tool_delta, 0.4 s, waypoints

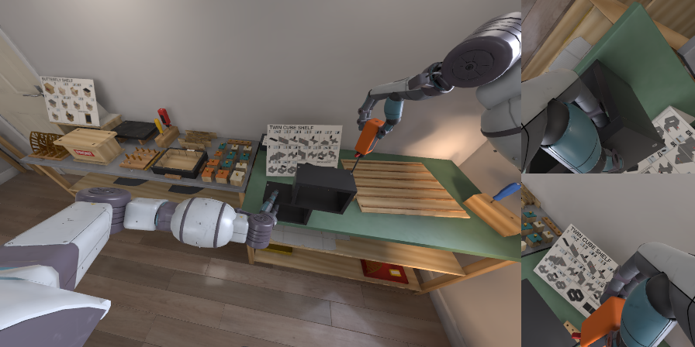R 332 274 470, 1 100 7, -19 -7 98, 33, tips 5 29 151, 31 79 154, 7 87 154. L 65 626 474, 40 -1 92, -1 -100 -1, 12, tips 21 -30 155, 29 -61 152, 6 -65 152. Base. Camera 758, 0 70 71, 100 0 0

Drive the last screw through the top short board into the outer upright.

R497501517502501501485t520541488i498477491m500484495 L500491501501500501488t502473493i500502499m500500500 B500500500
